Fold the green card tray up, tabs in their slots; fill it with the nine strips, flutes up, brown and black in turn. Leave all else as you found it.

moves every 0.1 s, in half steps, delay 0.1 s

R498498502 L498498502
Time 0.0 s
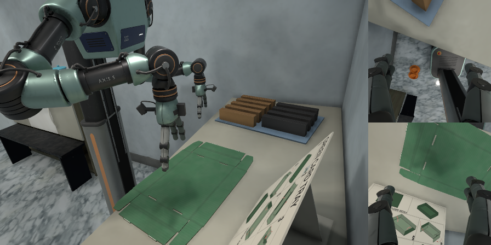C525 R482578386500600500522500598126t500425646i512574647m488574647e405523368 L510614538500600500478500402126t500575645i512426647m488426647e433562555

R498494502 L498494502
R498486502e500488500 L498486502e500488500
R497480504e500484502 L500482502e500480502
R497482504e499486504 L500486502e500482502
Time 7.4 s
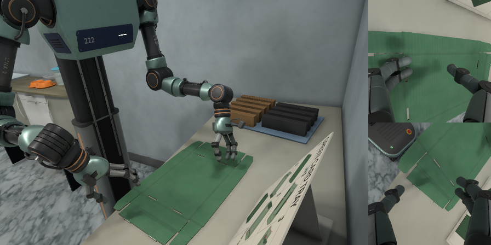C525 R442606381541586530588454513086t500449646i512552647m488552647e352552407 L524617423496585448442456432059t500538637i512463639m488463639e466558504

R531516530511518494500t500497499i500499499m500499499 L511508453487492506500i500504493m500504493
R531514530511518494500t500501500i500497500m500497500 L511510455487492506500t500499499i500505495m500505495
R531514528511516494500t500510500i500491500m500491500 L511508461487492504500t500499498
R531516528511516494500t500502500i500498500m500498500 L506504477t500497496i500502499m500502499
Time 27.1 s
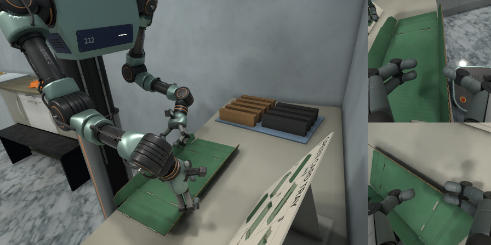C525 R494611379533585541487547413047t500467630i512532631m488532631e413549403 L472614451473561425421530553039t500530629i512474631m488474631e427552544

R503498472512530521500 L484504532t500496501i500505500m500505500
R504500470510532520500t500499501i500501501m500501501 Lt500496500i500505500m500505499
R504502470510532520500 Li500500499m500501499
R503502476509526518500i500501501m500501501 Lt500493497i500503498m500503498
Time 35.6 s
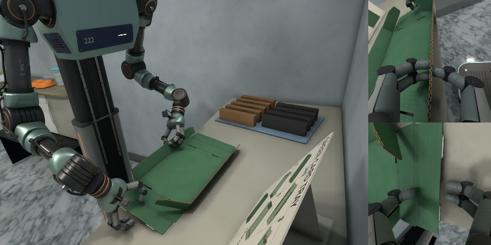C525 R451626382540587529450547427050t500466631i512533632m488533632e368558415 L472617454477560423423537552000t500509629i512494630m488494630e428552545

R525496539 L498510502
R519490530503500496500m500501500 L497522504
R511480518505500495500 L497530504
R509462516505500497500 L498534502505500505500
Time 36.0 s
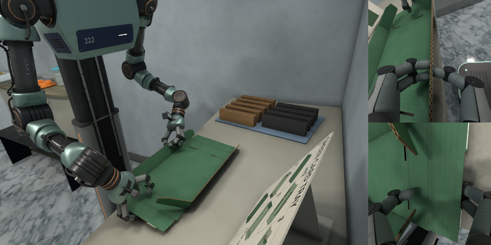C525 R455624388541586530451549428050t500466631i512534632m488533632e370559419 L472621455477559423423537552000t500509629i512494630m488494630e429553544

R514448523 L500530498508500512500
R520446532 L500518498506500509500
R524456537m500499500 L500508502
R527462542i500498499
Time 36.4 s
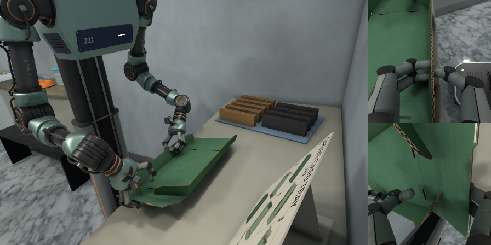C525 R458615393542585531451550428053t500466631i512535632m488538633e371560423 L472624454474561425421532553000t500510629i512495630m488493630e432554543

R528468544i500497499m500494499
R527476542m500493499
R522484535m500493499
R514492523i500497500m500493499
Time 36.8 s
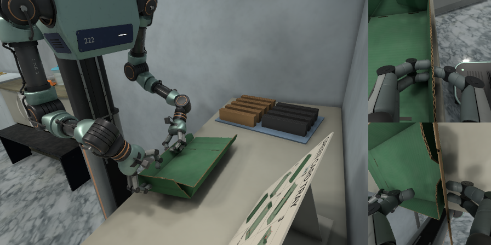C525 R464610400542585531451550428051t500466631i512533632m488536632e377560432 L472625454474561425421532553000t500510629i512494630m488494630e432554542

R506494509i500498500m500493499
R492496488i500500501
R479494470i500501500m500493498
R469496458
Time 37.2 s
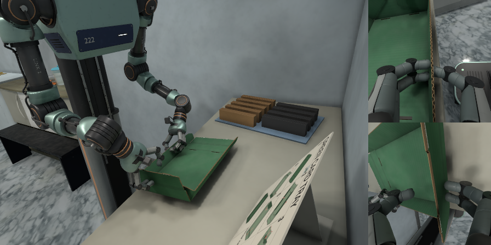C525 R463609400542585531451550428049t500466631i512532632m488533632e377560432 L472625454474561425421531553000t500509629i512494630m488494630e432554542

R463494450i500501500
R463478448502500498500
R466460453503498494500t500501499m500497499
R477458481500488490500i500499499m500500499 L496500501497500495500
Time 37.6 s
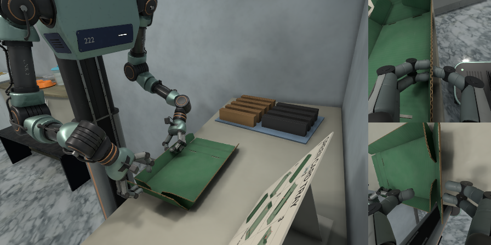C525 R456605388543584532453552429047t500466630i512533632m488528631e366558416 L472625454474561425421531553000t500509629i512494630m488494630e432554542

R484468511495478485500t500503499i500497499 L495498503494500489500t500492495i500507496m500507497
R492484533490474480500i500498500m500499500 L495498505494502491500t500497498i500503499m500502499
R495494538486472477500i500498499m500499500 L495492505t500501500i500499500m500499500
R496500540486470479500t500502499i500498499m500497500 L488466510t500502500i500498500m500498500
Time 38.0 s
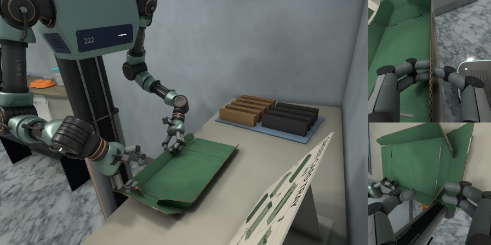C525 R453601393548580535473552419043t500469630i512531631m488528630e360557417 L471625455477560423423537552000t500510629i512494630m488493630e430553543

R497500538486470479500t500506498i500494498m500493499 L483440515502498502500t500500499i500500499m500500499
R497500536488470479500t500502500i500499500m500499500 L489448516506488511500t500501499i500499499m500499499
R495500538488470479500t500505499i500496499m500498499 L501472516510480520500t500503500i500497500m500496500
R495502538486470479500t500501501i500497501m500500501 L507486516514476525500t500514501i500487500m500486501
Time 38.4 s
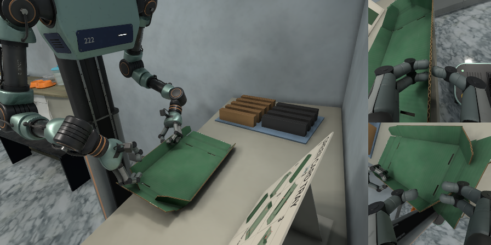C525 R453601400552577538499545411036t500473629i512527630m488524630e357557422 L469616458478561424417529548004t500512629i512492630m488492630e425550548

R497502538486470477500t500501500i500498500m500498500 L511488516513474527500t500505501i500494501m500495501
R497500538488470479500t500505499i500495499m500494499 L509488516513474527500t500509500i500489500m500489500
R497500538486470479500t500502500i500499500m500500501 L509488516513474527500t500501500i500497500m500497500
R495502536486470479500t500503499i500497499m500498499 L509488516514474525500t500509501i500489500m500489500
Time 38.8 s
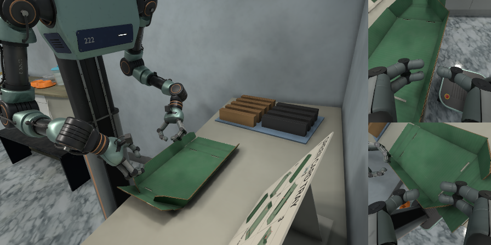C525 R452601407554573542522536409029t500476628i512523630m488521630e355556427 L471614460479564426407510535023t500521629i512482631m488482630e426549551

R496506534486472479500t500501501i500498501m500500501 L511488516514474525500t500501500i500498500m500497500
R496512532484474479500i500498500m500498500 L512488514514474525500t500506500i500492500m500492500
R496518530482474476500t500504499i500496499m500495499 L512488514515474527500t500501499i500498500m500498500
R496520530480474476500t500501500i500499500m500499500 L509488516515472527500t500505501i500495500m500495500
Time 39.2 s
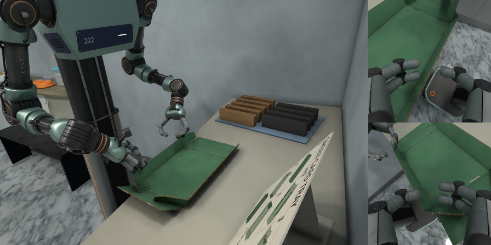C525 R452604415557569545546518413025t500478629i512521630m488520630e354556435 L474611464481568430402487515036t500527629i512474631m488474631e428548555

R496520530480474476500t500503499i500497499m500498499 L509486516513472527500t500502500i500498500m500498500
R496518530482476478500t500499501i500500501m500500501 L509488516514474525500t500504500i500496500m500496500
R496520530482476478500t500502500i500498500m500498500 L509488516514476525500
R497520528480474478500t500500501i500500501m500501501 L507492516516474525500
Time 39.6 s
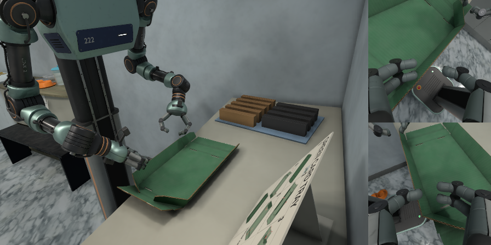C525 R451608421560565546563497422022t500480629i512519630m488518630e354555441 L476609468481572433405469493043t500531629i512471631m488471631e431547558

R497520528480474478500m500500501 L505496517518474524500t500502500i500498500m500498500
R497520528480474476500m500501501 L500500520520474524500
R497520528482476476500 L498502520520476522500
R496520530482476478500i500499500 L498504520523476521500m500499500
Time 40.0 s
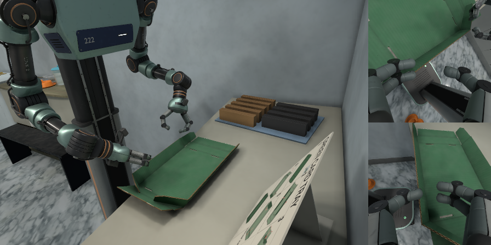C525 R451612427562562548574475437022t500480629i512519631m488519631e354554445 L477609472480577440415455471046t500532629i512469631m488469631e432547560

R497518528481478480500 L500504520523474521500t500501500i500499500m500499500
R497512516488484488500 L500504520522474523500
L500504522522476523500t500501501i500499501m500499501
L500504520520476522500
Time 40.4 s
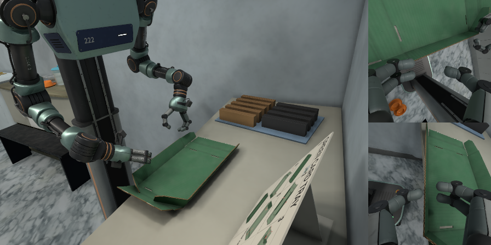C525 R450615431562560550577463448022t500480629i512518630m488519631e355554448 L476610476477583449430450449048t500533630i512468631m488468631e434547560

R500498500500500500500 L500504520521476520500t500501501i500499501m500499501
L500504520523474521500
L500504520521476520500
R498500500 L500502512514486513500
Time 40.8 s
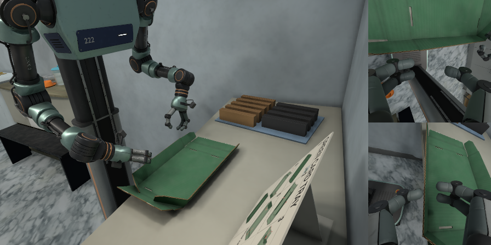C525 R450615431562560550577463448022t500480629i512518630m488519631e355554448 L477611481473586457448449431050t500534631i512467632m488467632e437548561

L499500506
hold
L498500500500500500500
hold
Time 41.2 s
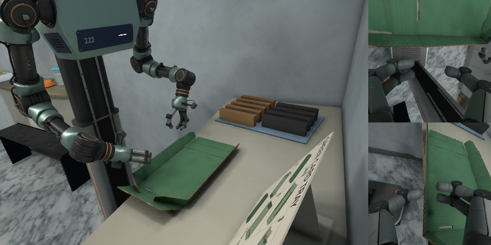C525 R450615431562560550577463448022t500480629i512518630m488519631e355554448 L476611482472587459451450428050t500534631i512467632m488467632e437548561

L500498500
R500498498
hold
R500500498
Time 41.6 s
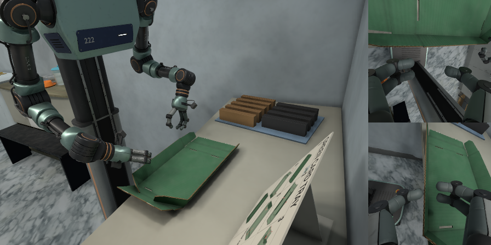C525 R450615431562560550577463448022t500480629i512518630m488519631e355554448 L476611482472587459451450428050t500534631i512467632m488467632e437548561

hold
hold
hold
R504524513497504493500t500501500i500499500m500499500
R510548524494508491500t500505498i500496499m500496498
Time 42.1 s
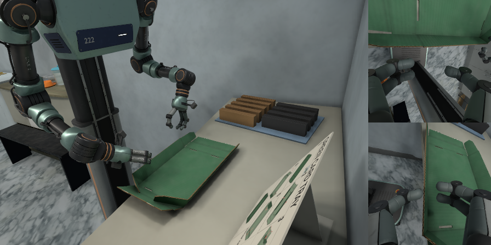C525 R450615431563560550577463448022t500480629i512518630m488519631e355554448 L476611482472587459451450428050t500534631i512467632m488467632e437548561

R511550518493506493500t500505500i500495500m500495500
R511536504m500495500
R507518495t500503501i500496501m500496501
Rt500503500i500495500m500495500 L500506500
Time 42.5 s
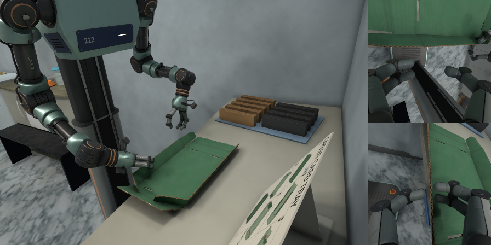C525 R453624433567558546573457447012t500485629i512514630m488514631e358554450 L477611482472587459451450428050t500534631i512467632m488467632e437548561

R498500498t500503500i500495500m500495500 L501536515500504500500
Rt500504500i500495500m500495500 L508562524500506500500
Rt500504500i500495500m500495500 L528550503
Rt500504500i500495500m500495500 L550518471
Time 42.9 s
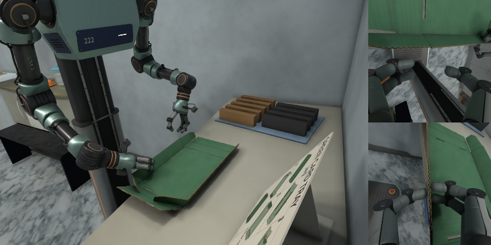C525 R453625433567559546573458447003t500489630i512508631m488508631e358554450 L478620485471587460449450430050t500534631i512467632m488467632e440549560

Rt500500499i500499499m500499499 L557496446
Rt500504496i500496497m500496497 L548492438500500500500
Rt500509493i500493494m500493495 L533490431498500502500
Rt500512492i500490494m500492495 L516490428495500503500
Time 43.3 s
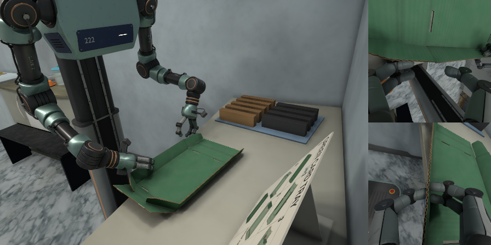C525 R453625433567559546573458447000t500490629i512507631m488506630e358554450 L488620474470586459450449430050t500534631i512467632m488467632e447556547

L494492434493500505500
Ri500488493 L480492443491500506500
L482494468
L498496491
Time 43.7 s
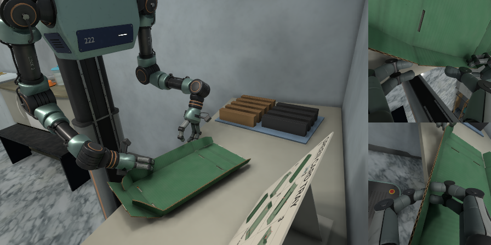C525 R453625433567558545573458446001t500489630i512508631m488506629e358554450 L487618461467583455452444433051t500534631i512465632m488467632e445559536

L535490511503500496500
L571480524507500493500i500503499
L591472523507502493500
L593470516507502495500
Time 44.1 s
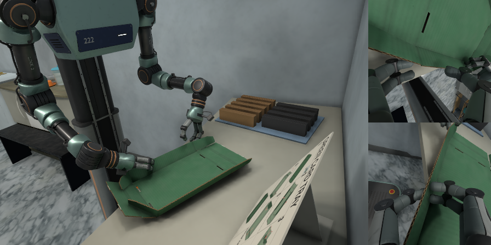C525 R453625433567558545573458446001t500489630i512508631m488506629e358554450 L496616463469585457450447431050t500534631i512466632m488467632e456559539

Rt500513491i500487492m500493497 L589474490i500502500
L586482465
L583490447
L579494440i500499500
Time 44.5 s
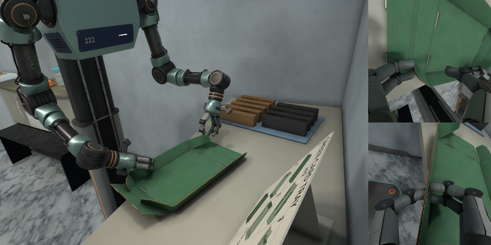C525 R453625433567559546573458447000t500491629i512506630m488506630e358554450 L515611460470586459449449430049t500534631i512468632m488467632e472558531

L580496434
Rt500510493i500490494m500491495 L579498436
L577498437
L572504444
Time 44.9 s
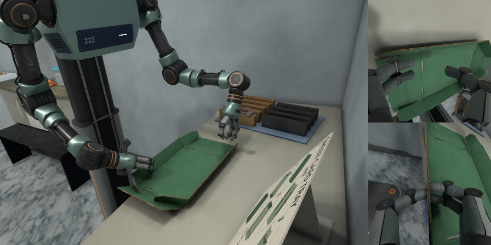C525 R453625433567559546573458447000t500491628i512506630m488506631e358554450 L530611448469586459449449430050t500534631i512468632m488467632e483555518

L548534462
L515562487
L472550517
L442516536
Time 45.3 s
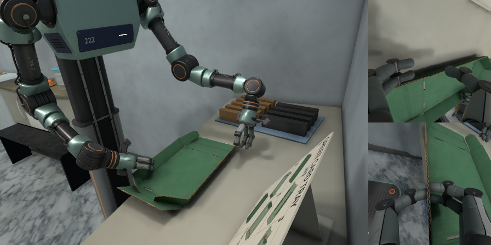C525 R453625433567559546573458447000t500491628i512506630m488506631e358554450 L540620440469586460449449430050t500534631i512467632m488467632e492550507

L425496541
L419490531
L417490511498500502500
L423492487493500505500
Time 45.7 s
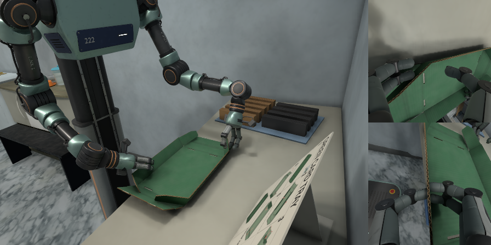C525 R453625433567559546574458447000t500491628i512506630m488506631e358554450 L525619447471587459449450430050t500534631i512467632m488467632e477557517

L437494468490500508500
L455496459490500508500
L475496469493500507500
L491496494498500502500
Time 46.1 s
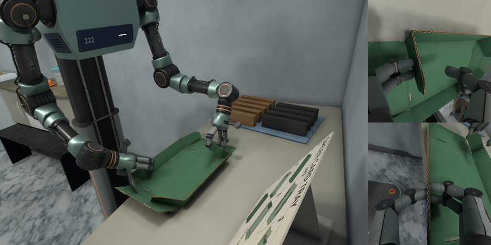C525 R453625433567559546573458447000t500491628i512506630m488506630e358554450 L513618440467582454451443433050t500534631i512467632m488467632e471559515

L498490540505500497500
L501484582510500492500
L507482601508498489500
L514484607503494486500
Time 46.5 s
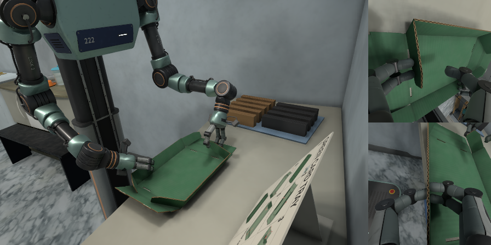C525 R453625433567558546573458447000t500491628i512506630m488506630e358554450 L514616450470585457450448431050t500534631i512467632m488467632e468559526

L508490605497492483500
L502496606494490480500
L504512598493490484500
L511528581496492489500
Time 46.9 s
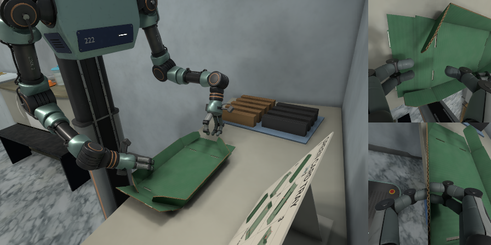C525 R453625433567558546573458447000t500491628i512506630m488506630e358554450 L516615472483587454448452429050t500534631i512467632m488467632e466554553

L511524549
L505512517498500498500
hold
hold
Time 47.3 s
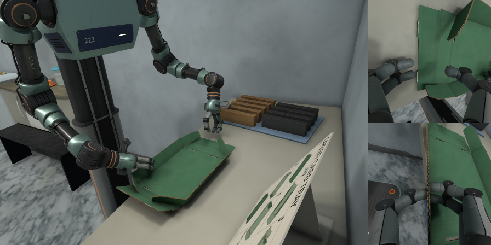C525 R453625433567559546573458447000t500491628i512506630m488506631e358554450 L518619480487587452448453429050t500534631i512467632m488467632e467551559

hold
L498498502
R498498502
hold
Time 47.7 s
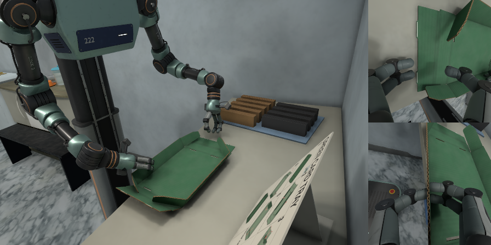C525 R453625433567559546573458447000t500491628i512506630m488506631e358554450 L518619480487587452448453429050t500534631i512467632m488467632e467551559

hold
hold
L489476502506506511500
L477454504508512520500
L456452504508514520500
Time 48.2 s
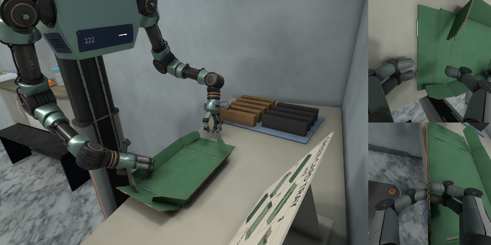C525 R453625433567559546573458447000t500491628i512506630m488506631e358554450 L516616481481587455448452429050t500534631i512467632m488467632e469550559

L435466508507510516500
L417482511504506509500
R496498501t500510494m500491494 L406494511
L404502510
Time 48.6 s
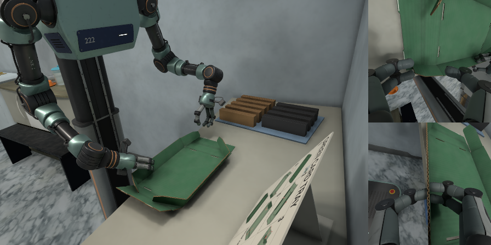C525 R453625433567559546573458447000t500491628i512506630m488506631e358554450 L505610482471587460448450430050t500534631i512467632m488467632e465550561

L404502510
L404502510
L413508510
L440540507
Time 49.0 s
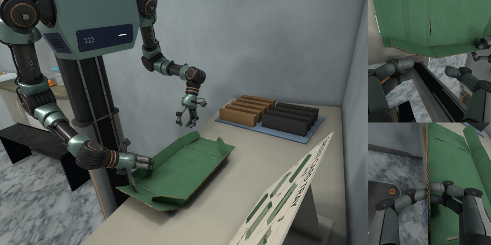C525 R453625433567559546573458447000t500491629i512506630m488506630e358554450 L482611485471587460448450430050t500534631i512467632m488467632e444547566

L480568500
L522552482
L551518459
L559498444
